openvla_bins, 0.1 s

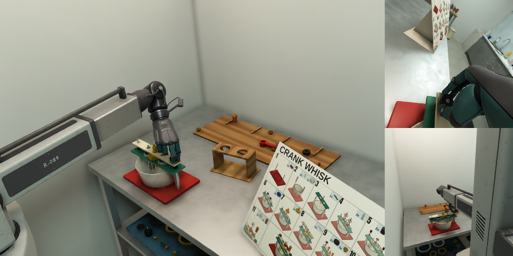R -62 99 1312, 12 87 47, 29 42 -86, 19, tips 16 29 122, 24 62 122, 6 65 123, -8 28 64, -17 31 56. Base. Camera 1701, -11 -88 -47

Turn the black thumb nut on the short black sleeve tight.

128 127 128 128 129 128 17 126 121 130 129 132 129 128 133 130 128 128 130 128 128 128 128 128 128
